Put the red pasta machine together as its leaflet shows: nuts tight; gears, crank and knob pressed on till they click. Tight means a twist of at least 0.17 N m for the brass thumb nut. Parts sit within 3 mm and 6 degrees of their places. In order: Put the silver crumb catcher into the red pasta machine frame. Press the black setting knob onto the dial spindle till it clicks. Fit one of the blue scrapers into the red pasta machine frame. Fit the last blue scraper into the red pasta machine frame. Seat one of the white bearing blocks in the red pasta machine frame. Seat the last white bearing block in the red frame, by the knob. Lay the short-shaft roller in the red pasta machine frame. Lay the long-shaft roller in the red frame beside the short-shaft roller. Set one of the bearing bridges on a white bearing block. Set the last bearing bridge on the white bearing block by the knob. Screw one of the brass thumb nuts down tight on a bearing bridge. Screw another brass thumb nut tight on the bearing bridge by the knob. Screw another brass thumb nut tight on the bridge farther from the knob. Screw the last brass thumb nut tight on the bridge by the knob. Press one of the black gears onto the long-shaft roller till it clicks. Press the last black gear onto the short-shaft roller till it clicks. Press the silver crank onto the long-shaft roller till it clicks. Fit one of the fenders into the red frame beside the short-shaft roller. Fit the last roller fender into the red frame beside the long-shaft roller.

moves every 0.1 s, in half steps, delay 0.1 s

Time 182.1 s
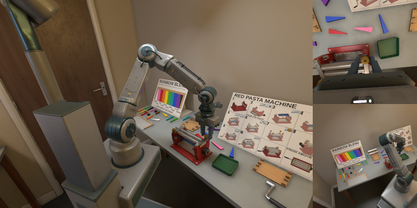C523 R552626411500600501557501418033e488518444

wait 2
R500486500
R498470501e482494504
R492464511500492500500e470486503
R479470526498478501500e459478497
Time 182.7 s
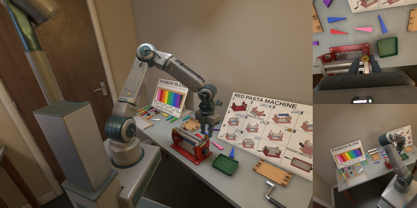C523 R551622411500600501557501418033e486517444

R455470555500456500500e430462489
R432470581500434500503e406452478
R415476600500418500500e397450469
R411488606500412500500
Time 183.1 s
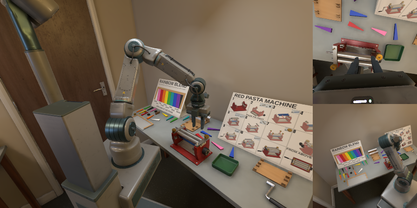C523 R541616423500600501583500444036e473510442

R409496607500412500500
R409502607500412500500
R410504609501412502500
R412506608501410502500
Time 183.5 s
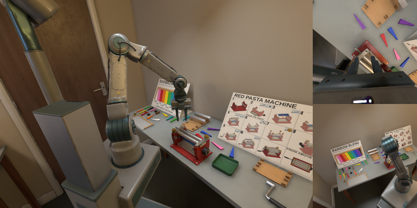C523 R522615445500600500600500503036e455503434

R412508608500412500500
R410510609500412500500
R410512609501412502500
R410514609501412502500
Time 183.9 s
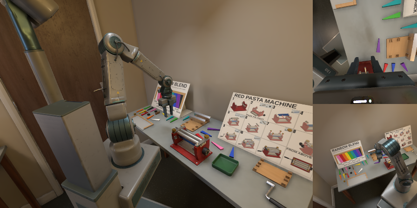C523 R504617467500600499579500562036e448501431

R412514608501412502500
R410516609501412502500
R412518608501412502500
R412518608501412502500
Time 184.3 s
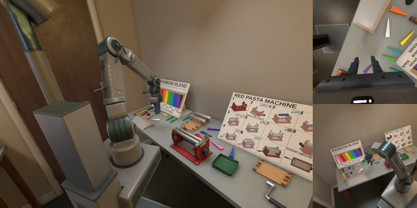C523 R485620489500600499527501596036e443504437

R412520608501412502500
R412522608503412501500e477538553
R412524608503414501500
R411526606500414500500
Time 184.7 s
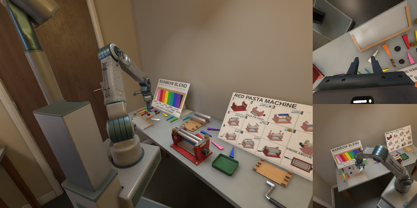C523 R469623509500600499473501596036e439510447

R414528607500414500500
R414530607501412502500
R416532607501414502500
R416538607501416502500
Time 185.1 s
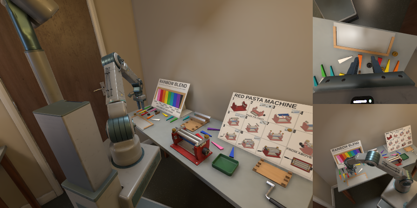C523 R448630533500600499417501556036e436521459

R418546603503418501500
R424550596503422501500
R442550574501440502500
R460546550500458500500
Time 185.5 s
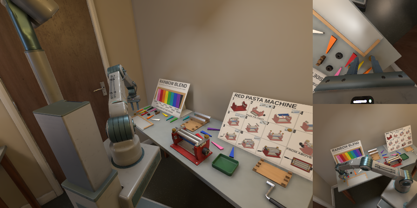C523 R431639553500600499400500503036e434539473

R482530526502478499500
R494512510
R501502502
hold
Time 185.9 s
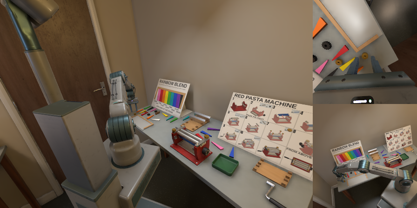C523 R427644558501600500401500489036e433549478

hold
hold
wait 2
R502498499
hold
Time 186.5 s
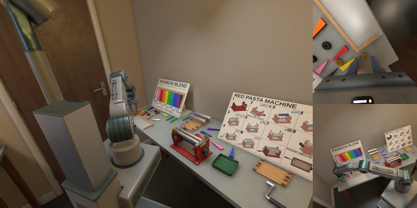C523 R427644558500600500401500489036e433549478

hold
hold
R498508501
R498518501
R498530501
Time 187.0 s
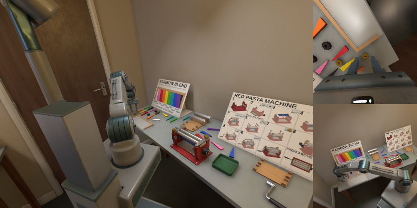C523 R427645558500600500401500489036e433549478

R500536500
R500532500
R500522500
R500510500
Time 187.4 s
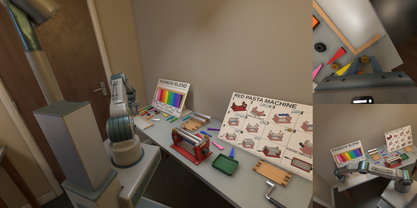C523 R427652558500600500401500489036e433552480

hold
hold
R502500499
hold
R500500500
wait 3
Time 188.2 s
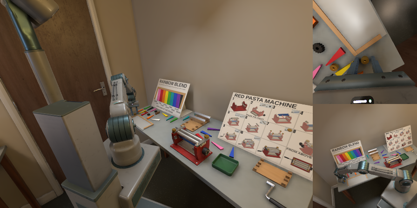C523 R427652558500600500401500489036e433553480

hold
R500500500500500500464
hold
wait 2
R502492499
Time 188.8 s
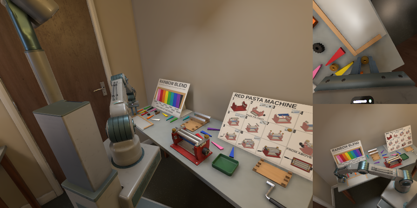C523 R427652558500600500401500489022e433553480

R502476499
R505464496500498500500
R511460486500496500500
R530452466500488500500
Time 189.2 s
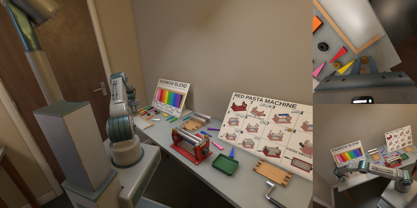C523 R428648557500600500401500488022e433551479

R555438438498478501500e525410455
R574432414498470501500
R583438401498466501500
R588448396500464500500
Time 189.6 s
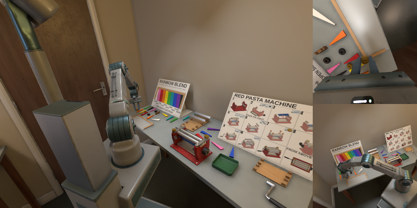C523 R439636544500600500404500472022e438534471

R591452393498462501500
R593456392498462501500
R593460392498462501500
R593464392499462498500
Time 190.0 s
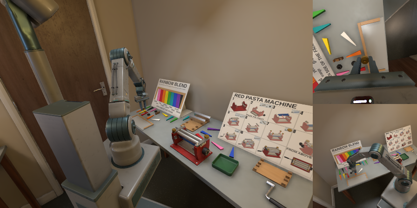C523 R458626523500600500414500448022e449516455

R592466390497460499500
R593470389498460501500
R594472391498462501500
R596474390500462500500
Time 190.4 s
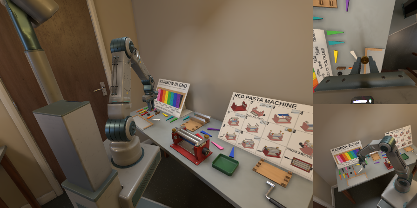C523 R477620501500600500432500427022e459505438

R594476391500462500500
R595480388498460501500
R593482389497460499500
R593486389499460498500
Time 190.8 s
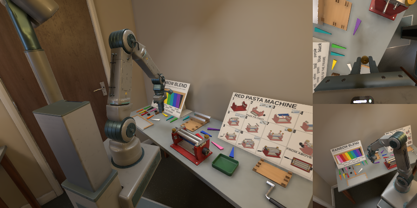C523 R497615478500600500454500411022e464499422

R593490389500462500500
R594498391500462500500
R592510394500462500500
R577522410500468500500
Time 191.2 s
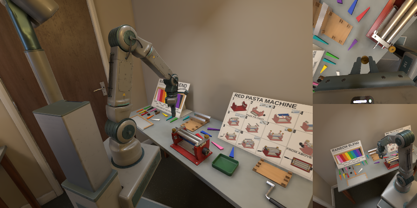C523 R514614459500600500477500403022e467497412

R554530437500478500500
R530526466497486499500
R512514488
hold
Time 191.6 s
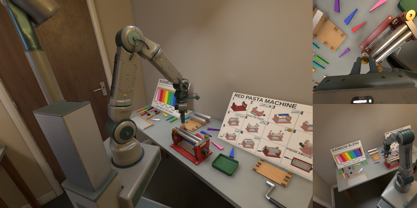C523 R526619445500600500494500400022e474498411

R500500500
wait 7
R498500501
hold
hold
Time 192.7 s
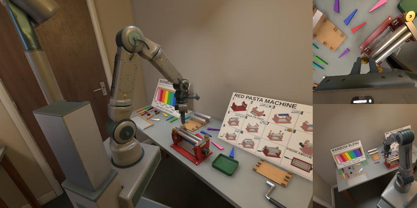C523 R526619445500600500494500400022e474498411

hold
R500504500503498501500
R497508499
R497516499e502504510
R496522502
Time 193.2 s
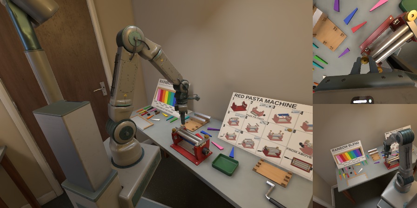C523 R526620445500600501495501400022e475498411

R498520501
R500514500502500499500
hold
hold
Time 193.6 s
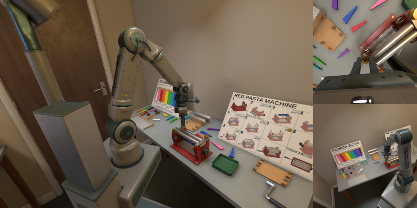C523 R526624445500600501495501400022e476499414

hold
R500502500
R500506500
R500508500
R500506500500508500500
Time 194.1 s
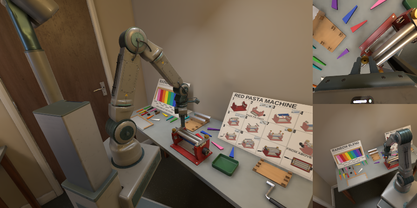C523 R526625445500600501495501400022e476500414

R500506500500548500500
R500506500500592500500
R500506500500618500500
R500506500500622500500
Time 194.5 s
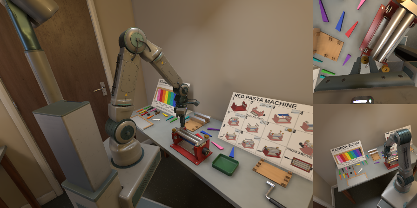C523 R526625445500600502465502406022e476500415

R500506500500624500500
R500506500500624500500
R500504500498626501500e486506531
R500504500498626501500
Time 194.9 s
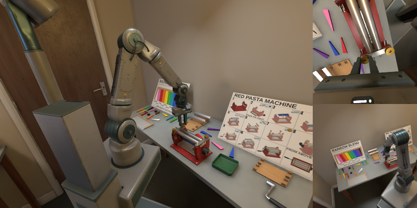C523 R526625445501600501403501476022e473500419

R500504500500624500500
R500504500500624500500
R500504500500624500500
R500504500498624501500
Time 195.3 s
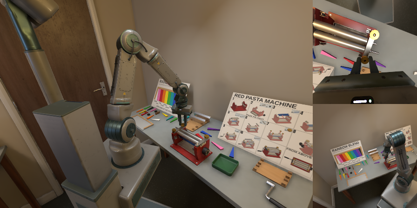C523 R526625445501600500419501559022e470501424

R498504501498624501500e482512542
R498504501497626499500
R498504501497626499500
R498504501500624500500
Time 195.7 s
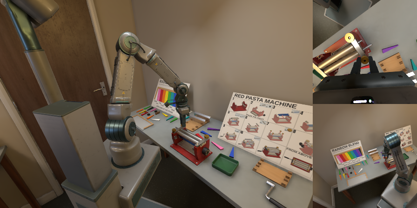C523 R526625445501600499493501600022e467503431

R496504502500624500500
R496504502500624500500e477524553
R496504502498624501500
R496504502498624501500
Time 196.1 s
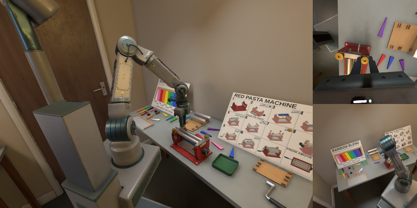C523 R526625444500600499571501570022e463506439

R496504502498624501500
R497504504500624500500
R497504504500624500500
R497504504500616500500e477546555
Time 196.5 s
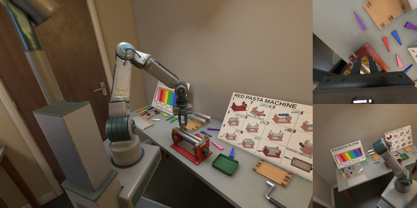C523 R526625444499600500600501502022e458512450

R497504504500576500500
R497502504500532500500
hold
hold
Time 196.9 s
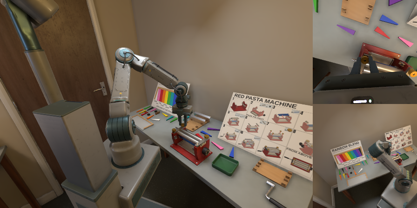C523 R526625444499600500586501449022e455518457

R497504504501450502510
R498504501501400502500
R500502500501374502500
R502498499500374500500
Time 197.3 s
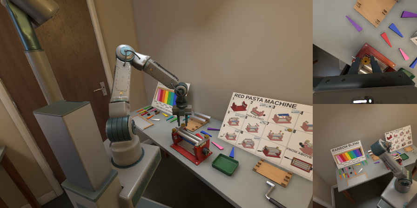C523 R526626445499600500600501491032e457515453

R500498500500374500500
R502500499500374500500e523472451
R501500497500372500500
R502500499500372500500
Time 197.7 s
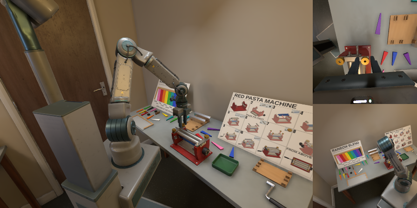C523 R526626445500600498570501572032e462508442

R500498500501372502500
R500500500501374502500
R500500500501374502500e519486465
R500500500500374500500
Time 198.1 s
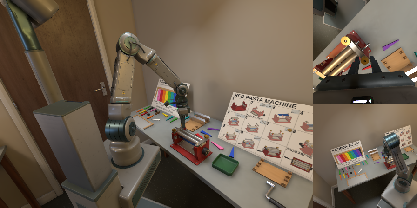C523 R526626445500600499487501599032e467503432

R500500500500372500500
R500500500500372500500
R500500500501374502500
R500500500501374502500
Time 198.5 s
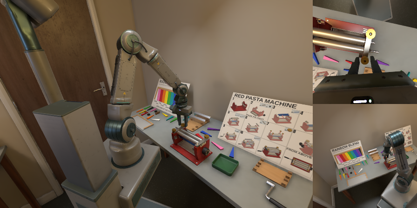C523 R526626445502600499414502551032e470501425

R500500500501372502500
R500500500502372499500
R500500500502374499500
R500500500500374500500e510498484
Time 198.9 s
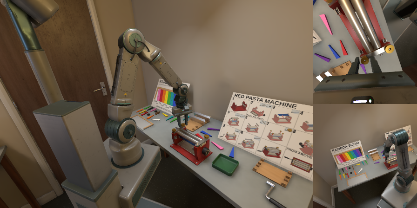C523 R526626445501600501406502465032e474500419

R500500500500372500500
R498500501501372502500
R499500498501372502500
R500500500500382500467
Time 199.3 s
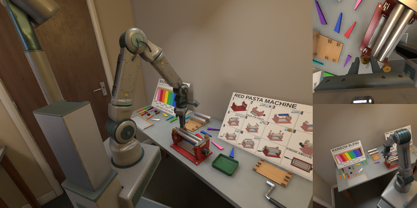C523 R526626445500600501469501405032e476500416

R501500502500424500500
R500498500500478500500
R501498502500546500500
R501498502502598499500
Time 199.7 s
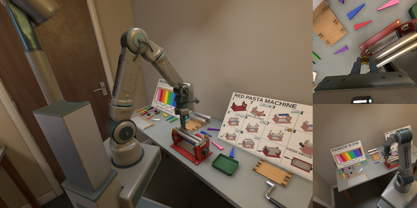C523 R526626445499600501509501400022e478500414

R501498502499624498500
R500498500499628498500
R500498500499626498500e481502525
R500498500500626500500
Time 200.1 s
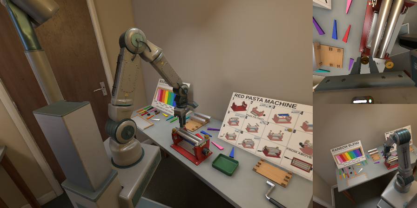C523 R526626445501600501432501427022e476500416

R500498500500628500500
R500498500500628500500
R500498500500628500500
R500498500500628500500
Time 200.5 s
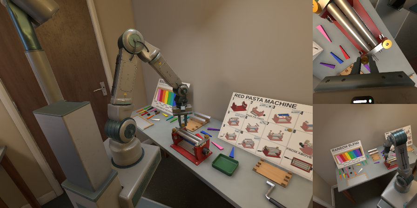C523 R526626445501600501400501508022e473501421

R499498498499628498500e480506532
R499498498497626499500
R497498499498626501500
R497498499500626500500
